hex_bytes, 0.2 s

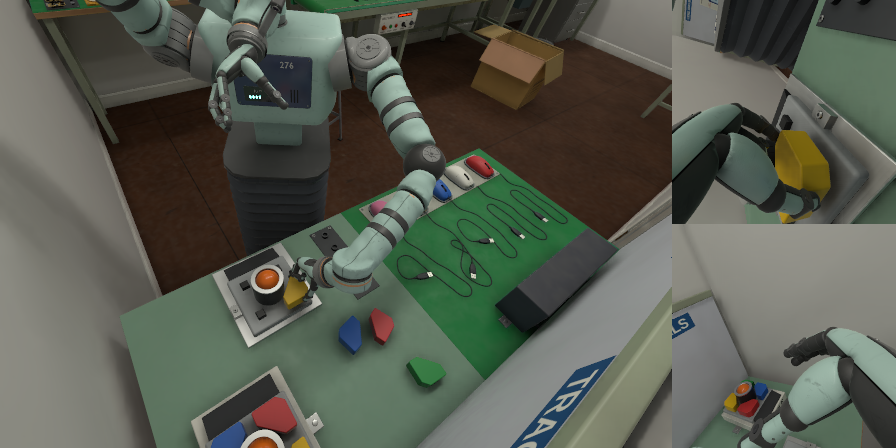R -100 282 440, 54 53 -66, -77 0 -64, 81, tips 13 -10 103, 18 89 104, 3 90 105. L -26 674 344, -35 91 -24, 56 0 -83, 38, tips 13 -5 104, 13 -74 106, 6 -38 53. Base. Camera 742, 7 78 62, 100 -9 0

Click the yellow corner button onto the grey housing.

80080080080080080000080080080080080080080080080080B8038027FF8067E5B6C800800800800800800800800800800800800
